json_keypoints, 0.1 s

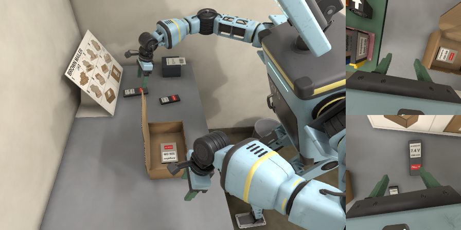R 665 -320 118, 24 7 -97, 30 -95 1, 82. L 503 289 154, 26 1 -97, 3 -100 0, 60. Base. Camera 567 600 801, -5 -69 -72, -100 7 0
{"right": {"points": [635.7, -328.2, 233.9, 649.7, -271.1, 117.5, 680.2, -368.5, 118.1]}, "left": {"points": [471.8, 288.1, 270.2, 504.1, 248.8, 154.3, 501.8, 329.1, 154.3]}, "base": [0.0, 0.0, 0.000]}

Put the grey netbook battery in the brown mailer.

{"right": {"points": [662.1, -350.5, 219.0, 683.4, -296.0, 102.4, 702.7, -396.2, 103.8]}, "left": {"points": [471.8, 288.5, 269.7, 504.1, 249.1, 153.8, 501.7, 329.4, 153.7]}, "base": [0.0, -0.1, 0.000]}
